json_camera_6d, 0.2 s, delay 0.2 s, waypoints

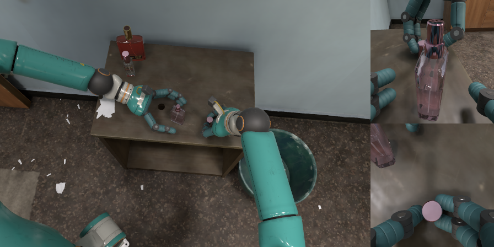R 76 -6 828, -31 -2 95, 69 -70 21, 9, tips 0 -16 144, 12 11 146, -12 9 146. L -28 -24 818, 88 38 28, -28 89 -35, 78, tips 0 48 146, 12 -47 147, -12 -47 147. Camera 789, 3 -36 -93
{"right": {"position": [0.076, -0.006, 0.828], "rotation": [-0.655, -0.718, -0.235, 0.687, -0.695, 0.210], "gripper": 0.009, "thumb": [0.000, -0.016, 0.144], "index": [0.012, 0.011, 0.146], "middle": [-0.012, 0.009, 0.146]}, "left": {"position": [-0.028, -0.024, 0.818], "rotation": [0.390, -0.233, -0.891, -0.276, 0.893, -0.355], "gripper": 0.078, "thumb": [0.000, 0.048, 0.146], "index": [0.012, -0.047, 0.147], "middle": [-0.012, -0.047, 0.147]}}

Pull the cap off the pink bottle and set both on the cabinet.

{"right": {"position": [0.076, -0.004, 0.832], "rotation": [-0.655, -0.719, -0.233, 0.687, -0.695, 0.212], "gripper": 0.017, "thumb": [0.000, -0.021, 0.143], "index": [0.012, 0.015, 0.146], "middle": [-0.012, 0.013, 0.145]}, "left": {"position": [-0.052, -0.037, 0.805], "rotation": [0.390, -0.234, -0.891, -0.276, 0.893, -0.355], "gripper": 0.099, "thumb": [0.000, 0.059, 0.146], "index": [0.012, -0.058, 0.147], "middle": [-0.012, -0.058, 0.146]}}
